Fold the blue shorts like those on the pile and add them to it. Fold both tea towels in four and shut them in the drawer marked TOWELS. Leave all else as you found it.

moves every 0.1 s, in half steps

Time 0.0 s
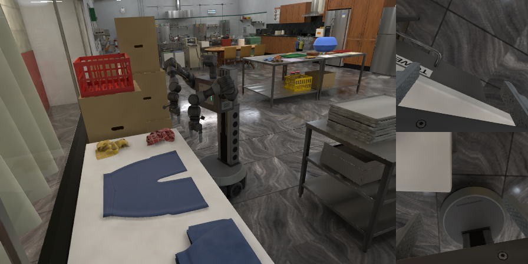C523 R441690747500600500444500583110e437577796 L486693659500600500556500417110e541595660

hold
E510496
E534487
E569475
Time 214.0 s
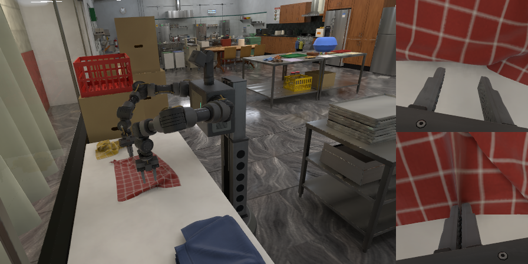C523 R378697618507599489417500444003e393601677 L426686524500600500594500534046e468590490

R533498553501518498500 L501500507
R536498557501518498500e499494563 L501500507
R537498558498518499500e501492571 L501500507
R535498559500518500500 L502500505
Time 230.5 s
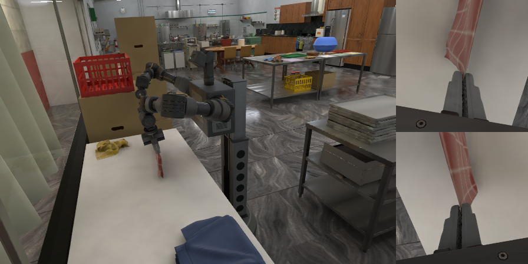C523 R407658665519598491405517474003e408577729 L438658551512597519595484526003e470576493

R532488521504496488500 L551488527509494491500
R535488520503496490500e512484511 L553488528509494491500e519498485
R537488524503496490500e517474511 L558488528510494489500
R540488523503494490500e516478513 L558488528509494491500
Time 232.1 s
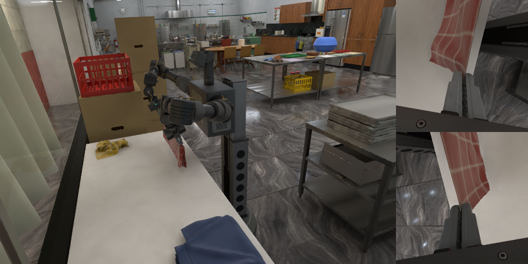C523 R427654677536593499411534468003e415574738 L467654566523591535588466532003e479580486

hold
hold
hold
hold
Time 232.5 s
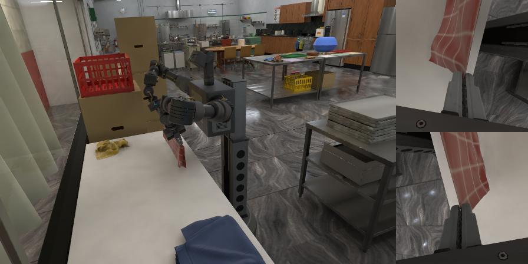C523 R427654677536593499411534468003e415574738 L467654566523591535588465532003e479580486

hold
hold
hold
hold
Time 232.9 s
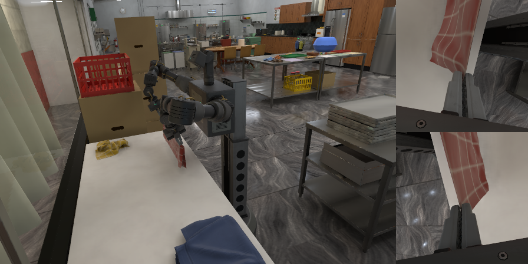C523 R427654677536593499411534468003e415574738 L467654566523591535588465532003e479580486

hold
hold
hold
hold
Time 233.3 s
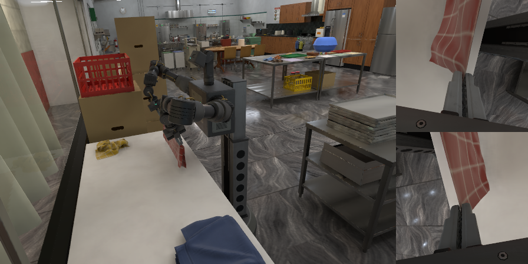C523 R427654677536593499411534468003e415574738 L467654566523591535588465532003e479580486

hold
hold
hold
hold
R501500498500500500523 L502500496500500500523
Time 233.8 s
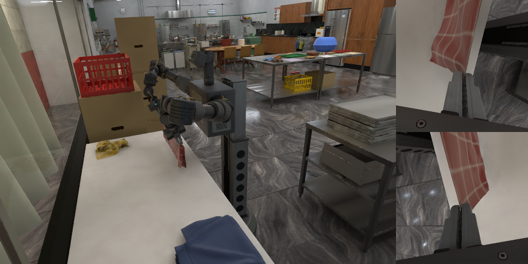C523 R427654677536593499411534468003e415574738 L467654566523591535588465532003e479580486

R509500487 L509500487
R517502473 L517500473499500502500
R523502465499500502500 L523502465e547472484
R522500462 L523504465e553422503
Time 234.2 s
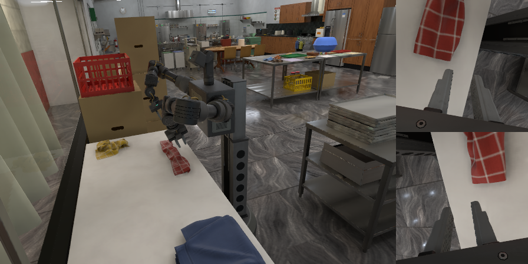C523 R430655672536593498411533468026e413573735 L470655561522591535589466532026e484579483

R519500467 L520504470500502500500e550376530
R517502473 L515500472499500502500e544368550
R514504473499500502500 L511500470e538386553
R511504470 L511502465499498502500e534430534
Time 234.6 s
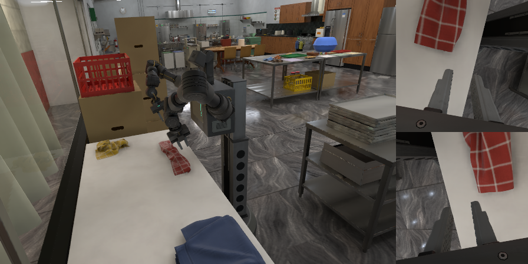C523 R433655666535594498411532468026e410572729 L473655556521591535589467531026e493556490

R511506465499500502500 L510506463
R508508468499500502500 L507508465499500502500
R499510477 L500512478e510524476
R490512488 L493514487500500500500e497528480
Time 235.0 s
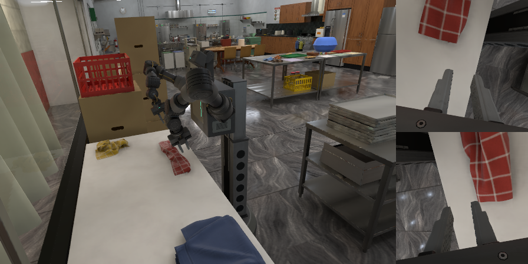C523 R434657661534594498411532468026e407572723 L474657550520592535589468532026e497554490

R484516496499500497500 L487518495501500498500e486532484
R481520497500500496500 L480520494500500496500e477530488
R479524493 L479524493500500496500e472538488
R474526489502500496500 L473526491500500496500e471542487
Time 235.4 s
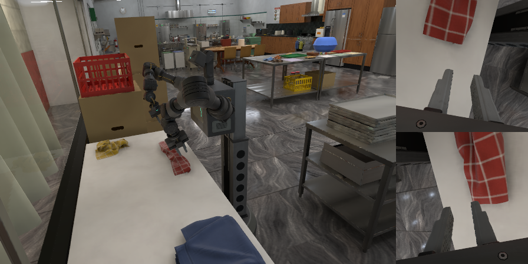C523 R430661660536593498411534468026e405575721 L470661549523591535589466532026e493561487

R470528489502500496500 L470528489499500497500e469544491
R464530488 L464530486497502496500e465544493
R457534487501500498500 L458534485497502496500e461544498
R454536485501500498500e484516469 L456536486497502496500e458548498
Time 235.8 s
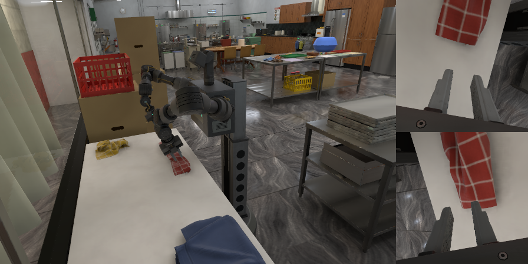C523 R423667657538592499412536468026e402579717 L463667546525591534588464531026e487569485

R453538482501500498500 L452536484497500496500e458554498
R453536482501500498500 L453538482497500496500e460556499
R456536484501500498500 L455538483497502496500e463552501
R456538484502500496500 L458538485497502496500e461546509
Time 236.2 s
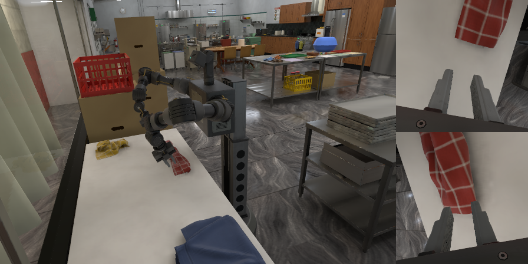C523 R414674654540592500413538468026e399582710 L454674543528590532587462531026e479580485

R458538485502502496500 L459536488498502495500e462536512
R458540485502502496500 L458538485498500495500e461540514
R460540486502500496500 L458540485498500495500e463538515
R460538486502500496500 L460540486498500495500e464532517
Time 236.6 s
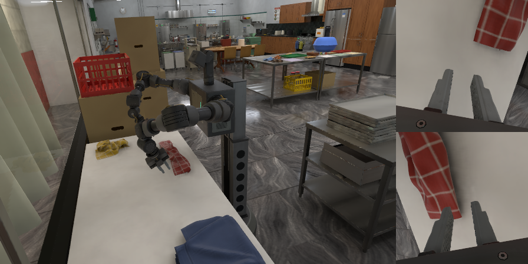C523 R406682651543590501414541469026e396587703 L445682540532589532586459531026e471587488

R462538487500500496500 L462540487498502495500
R462536487500500496500 L464536488498502495500
R465534489502500496500 L465534489500502496500
R465532489502500496500 L466532487500500496500
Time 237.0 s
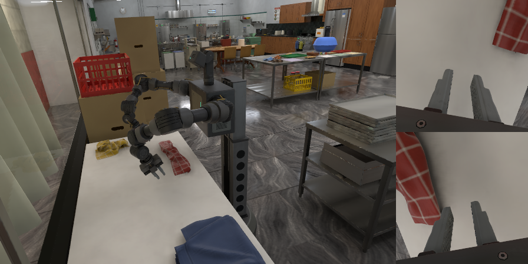C523 R399689649546589502416544470026e394593695 L438689538536588531584455530026e464592493

R470532489503500495500 L468532488500500496500
R471530487503500495500 L470530489498502495500e466530525
R470528489503500495500 L470528489498502495500e468534526
R472526490 L473526491498502495500
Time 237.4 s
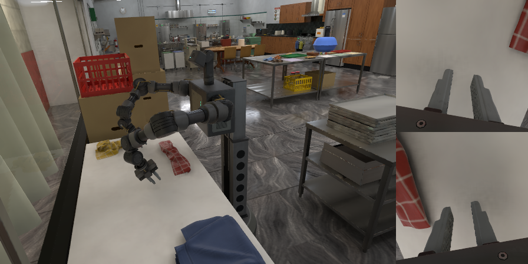C523 R393695646550587503418548470026e393597686 L432695535539587530583452529026e457598499

R477524492502500496500e497532467 L477522492500500496500
R483516493e499528477 L482516495500500496500
R488512496501500498500 L488512496
R493506496 L495508497
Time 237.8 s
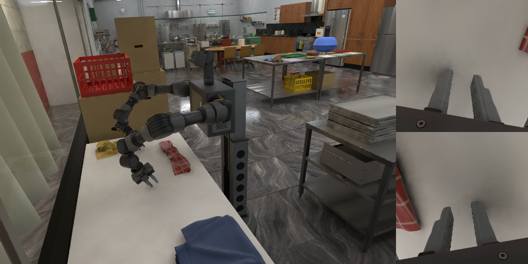C523 R389698645551586504418550471026e393603680 L429698534542586530581450529026e452602504

L496502498
R500500500
hold
R500500500500500500488 L500500500498500499488
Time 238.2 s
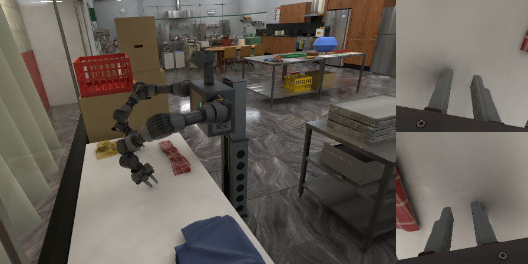C523 R389698645551586504418550471026e393603680 L429698534542586530582450529026e452602504

L500498500
R500498500
hold
R502498501500500500510 L500498500500500500510
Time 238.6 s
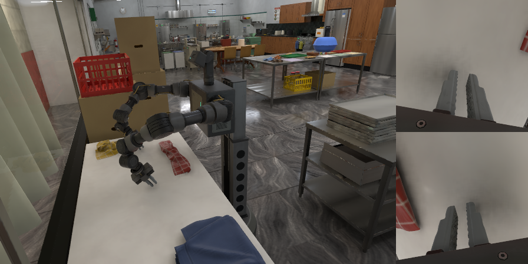C523 R389698645551586504418550471014e393603680 L429698534542586530581450530014e452602505

R502496501 L502496501
R502496501500500500512 L502496501500500500509
hold
R498496499 L498496499
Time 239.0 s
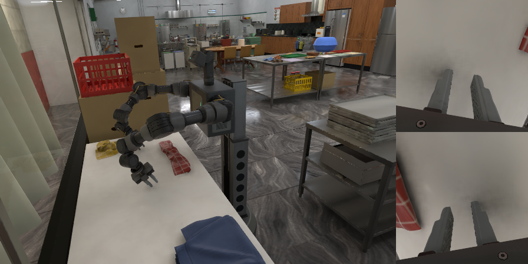C523 R390698645551586504418550471026e393603680 L429697534542586530581450530026e452601504

R490488497 L490488497
R483476493 L483478493
R478464491 L477464492
R480450494497500505500 L482450491497502505500
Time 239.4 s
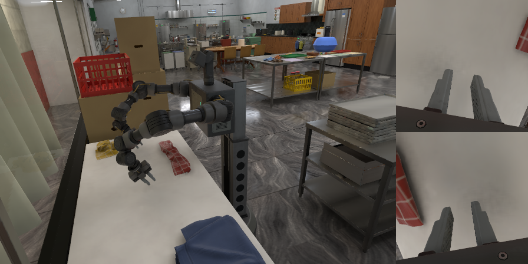C523 R386692644551586504418550471026e393600677 L425692533542586530581450530026e451599506

R493432505493500517500 L496430487491502518500
R506420514490500528500 L512420486483502527500
R516418517487500534500 L521418491482502531500
R519424519488496532505 L522424493482498529504
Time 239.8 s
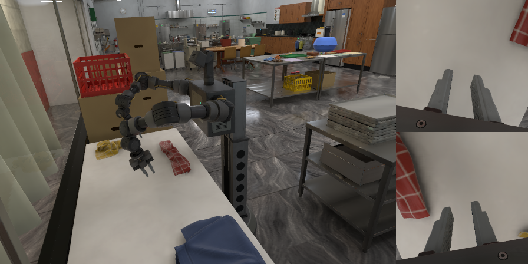C523 R387678646534594497411531468026e395589693 L428678530526594520589468532026e460586498

R518434521492486525500e522442570 L520436492484488521500
R518442521496476521509e523440546 L517444493485478515509
R522446523497470519500 L519448494486472510500
R526450525498466517505 L522448496486470509505
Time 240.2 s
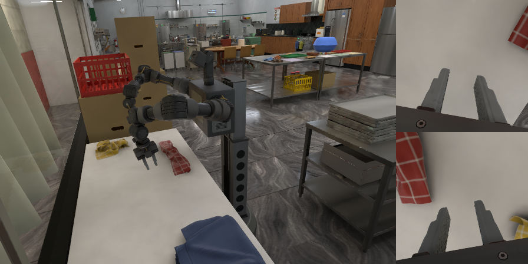C523 R391666650520598498414517453040e399578705 L431667529514598513586482548040e471578492

R526450527498466517500 L523450499486470509500
R526456527500468518505 L524454501486470509505
R526460527500468518500 L522460500486468509500e532464494
R527466526498468517504 L521466502488470510503e528464499
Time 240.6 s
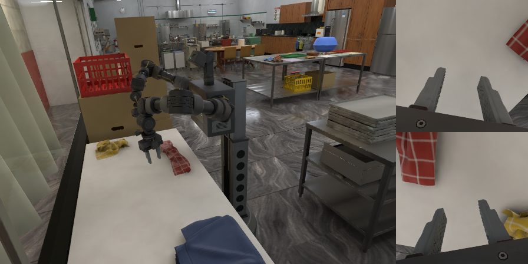C523 R396658656508600501425506434049e404570711 L436658529505600506574492566048e478572489

R526474523498474512500 L520476501489476508500e520472501
R521484520499480511500 L516482504492480507500
R515490515500484509500 L510490503493484505500
R509494509500488504500 L506494501496490503500
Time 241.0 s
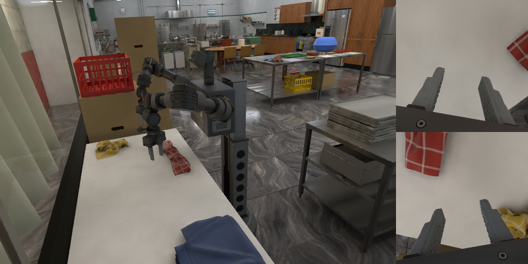C523 R400655659500600500435500424049e407566717 L438655530500600500565500576048e481568489

hold
L501500498500500500503
L500500500
hold
hold
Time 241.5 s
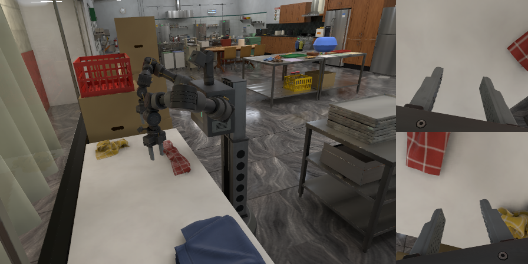C523 R400655660500600500436500424049e408566717 L439654530500600500565500576051e481567489

hold
R503504506498504499507 L509504500499486497504
R509510514496506498512 L517506498499472497510
R510514519495508497500 L522510498500462496500
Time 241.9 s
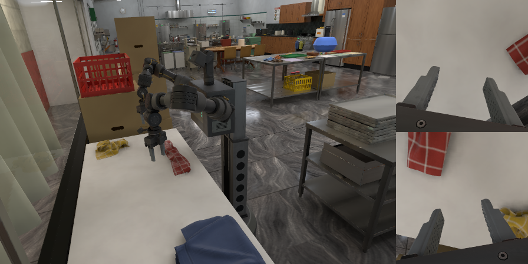C523 R401656661501600499434500425059e408567719 L441655529501600500556499583061e482568489

R510514519495508497514 L521508499500462496505
R510514516496510495500 L520510501500462496500
R510514516496508495505 L520510501500462496505
R510514516496508495500 L521512499500462496500
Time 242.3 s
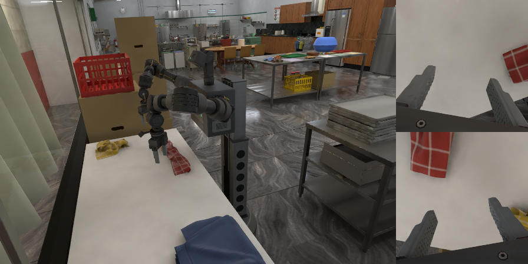C523 R403658664504600495430499429071e409570725 L444657529504600501533498595071e483569488

R510514516496508498506 L520512501500464496506e505504496
R510516516497510496500 L521512502500464496500e504504497
R510516516497508496505 L519512503500464496505e505504496
R510516516496508495500 L519514503500464496500
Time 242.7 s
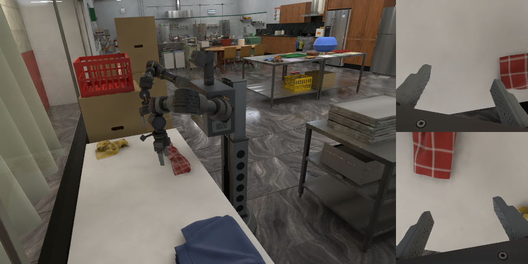C523 R405662668506600493426500433082e410573730 L448660530507600502508497600082e484571486

R510516516495508497506 L519514503499462497506
R510516516495508497500 L520514506499462497500
R510516514496508495505 L518514505500464496505
R509516514496508495500 L518516505500464496500
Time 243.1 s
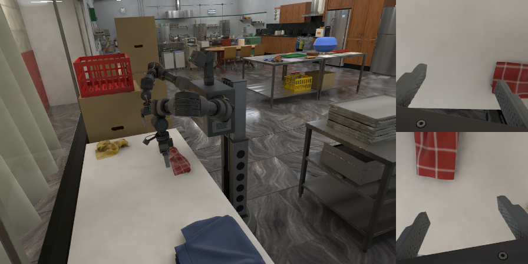C523 R407665671508599489422499438093e411577735 L452662531509600504483498599093e484573485

R510516512496508495506 L518516505500464496506
R510516512496508498500 L517516507500464496500
R511518513497510496505 L518516509500462496505
R510518512496510495500 L518516509500462496500
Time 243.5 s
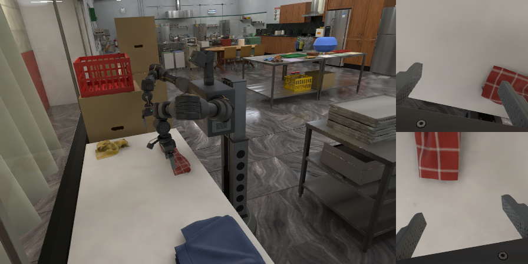C523 R409668673509599486418500443104e413581739 L455666532510599506459499591104e485576484

R510518512496508495506e511514522 L516516508500462496506e503508495
R510518512495508497500e511512522 L516518508500464496500e504504497
R511518510496508498500 L515518510499464497500e501512494
R513518509495508497500 L516518513504464497500e507518490
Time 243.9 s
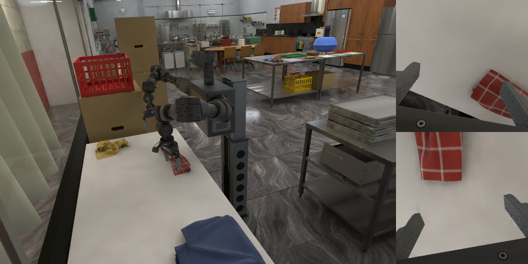C523 R411672675511598483415500447110e415584743 L458669534511599509438500578110e485578483

R511518508495506497500 L514518512506464497500
R511518510493506496500 L514518512508464497500
R509520509495506497500 L515518515508464497500
R510520507495506497500 L514520516510464498500
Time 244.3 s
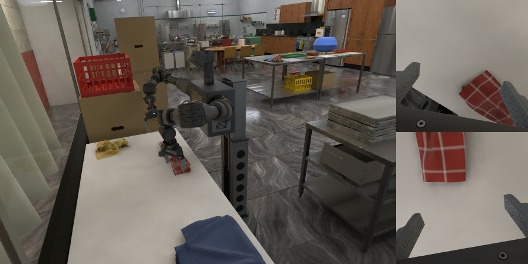C523 R413675677512597478413500451110e417588748 L461673537510598516421498561110e488582480

R510520507495506497500 L512522515510464498500
R511520508493506496500 L512522515510464498500
R511520508493506496500 L512522515509464496500
R511522508493506496500 L512522515509464496500
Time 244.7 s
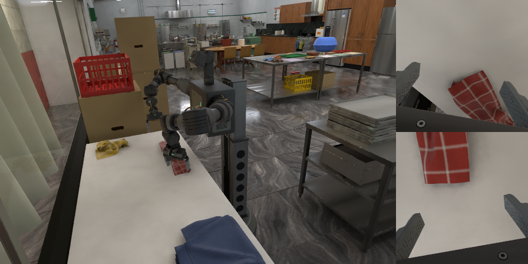C523 R415679678513596474411500454110e420592752 L463677540506597525408496539110e492588476

R509522509495506497500 L511524517510464498500
R509522509495506497500 L511524517510464498500
R510520507495508497500 L511524517510464498500e521526491
R511522506495508497500 L511526517508464497500e515522492
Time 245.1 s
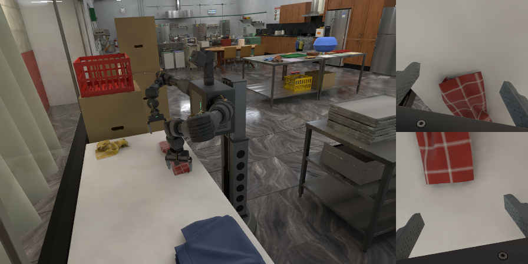C523 R417684680514594470409500459110e423597756 L465682543501595531401496515110e496593474

R510522507494506499500 L511526517508464497500
R510524507492506498500 L510526519508466497500
R510524507493506496500e521532520 L509528518510464498500
R509524505495506497500 L510528519510464498500
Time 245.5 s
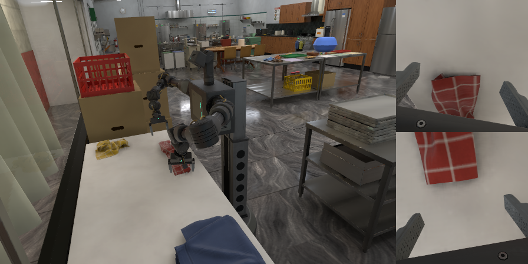C523 R418688681514593465407500462110e427601760 L467687546494593536400497491110e499599472

R509522505495506497500 L509526518510466498500e513524496
R507518504495506497500 L507522517508470497500e494494503
R506516505495504497500 L505520516507476499500e467452516
R504514505 L503516511505480498500e460442520
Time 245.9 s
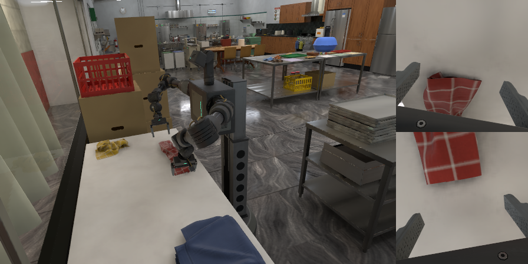C523 R420692682514591461406500465110e429605762 L469692550488591540404499472110e499598472

R504510505498502499500 L502512505503486499500e470458514
R504506500498502499500 L501508503503490499500e488486505
Le497498501
hold
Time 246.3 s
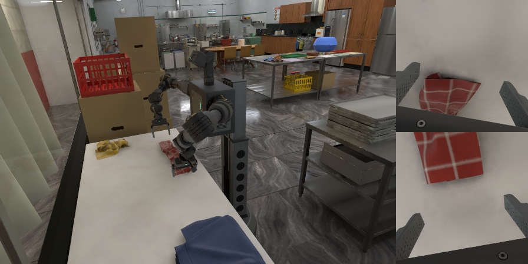C523 R421693682514591460406500466110e430606763 L469693550486591540406500466110e495593474

hold
R499500502
hold
R500500500500500500480
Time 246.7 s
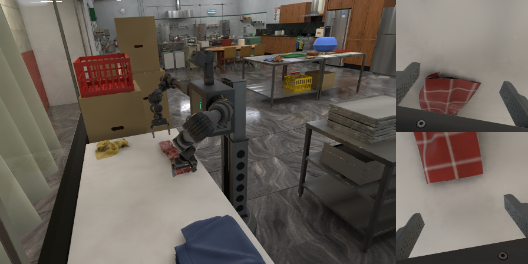C523 R420693682514591460406500466110e430606763 L469693551486591540406500466110e495593474

R496498487504500502500
R488496467512500504460
R482494452517500507500
R479496449519500507469
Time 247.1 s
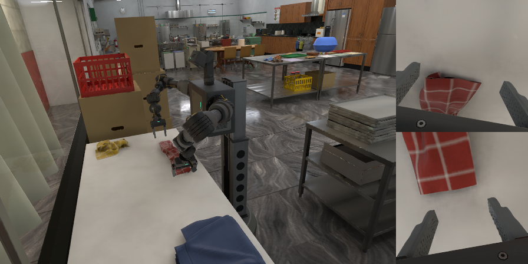C523 R418693676512594467406500466063e422604756 L469693551486591540406500466110e495593474

R486498454517500507500 L501500498
R491500461517500507487
R497504467517500507500
R500512470517500507493
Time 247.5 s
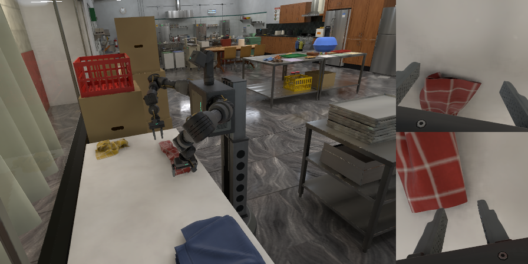C523 R416693668507597478406500466037e410600741 L469693551486591540406500466110e495593474

R502520474515500506500
R503526481513500505500
R501526489510500503500
R502524496506500501500
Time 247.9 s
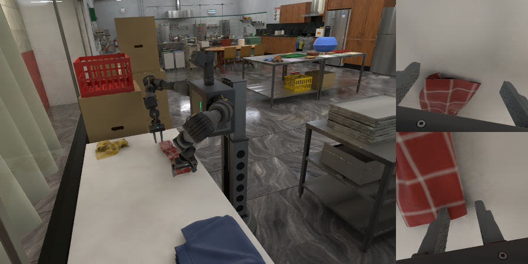C523 R417698665505599486406500466036e402601728 L469693550486591540406500466110e495593474

R500520500
R501516503e497508492
R500514500e498504499
R500510500
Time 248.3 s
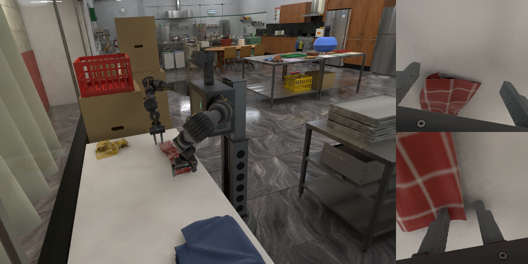C523 R417701665505599487406500466036e401603726 L469693550486591540406500466110e495593474

hold
R500506500
R500506500500500500493
hold
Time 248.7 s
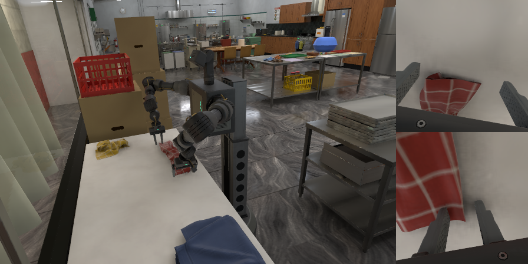C523 R417701665505599487406501466036e401603726 L469693550486591540406500466110e495593474

hold
hold
R497506501499500502493
hold
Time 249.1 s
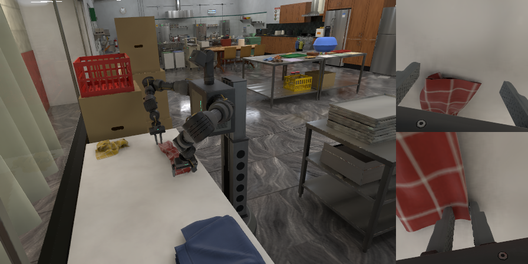C523 R417701665505599487406501466022e401603726 L469693550486591540406500466110e495593474

R497506501499500502493
hold
hold
hold
R500506500499502502492
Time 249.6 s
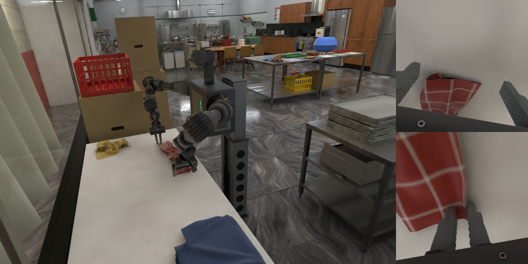C523 R417701665505599487406501466009e401603726 L469693550486591540406500466110e495593474

R500506500499502502492
R500504500500500500500
hold
hold
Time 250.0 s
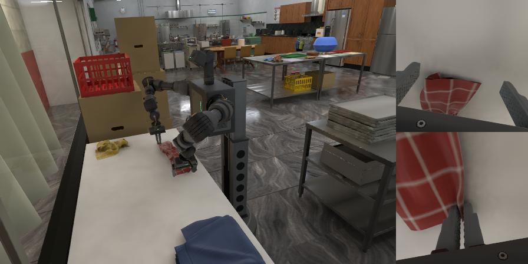C523 R417701665505599487406500466007e401603726 L469693550486591540406500466110e495593474

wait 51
R496482498
R495460497
R494442495499500502495
R495440493
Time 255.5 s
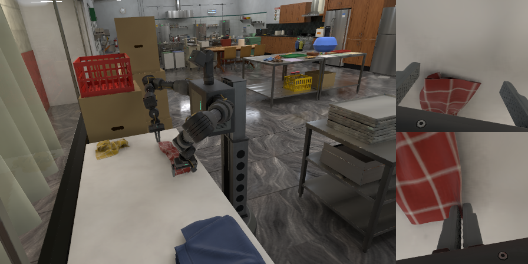C523 R416695665505599487406500466005e402599727 L469693550486591540406500466110e495593474

R495438493501500498500
R493440492
R494442490503500495500e506450492
R494442490503500495500e508450493
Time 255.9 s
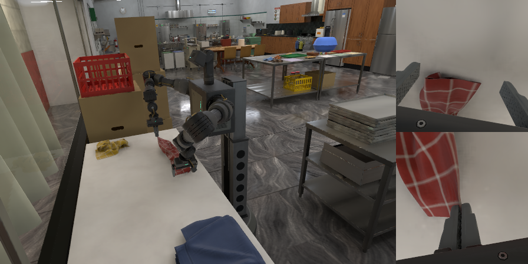C523 R415683663506599488406501466002e403590727 L469693550486591540406500466110e495593474

R494442490502500492500e510452494
R492440489502500492500
R491442486502500492500
R491444486504500493500
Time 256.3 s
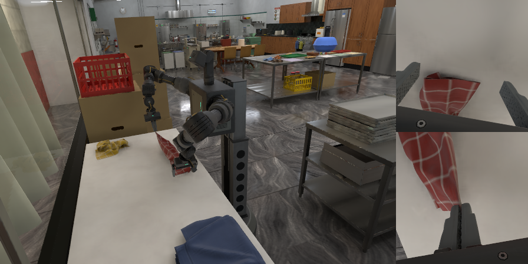C523 R413671661511599489406507466002e405581725 L469693550486591540406500466110e495593474

R491442486504500493500
R494444486502500492500
R494448486501500494500
R495458488503500495500
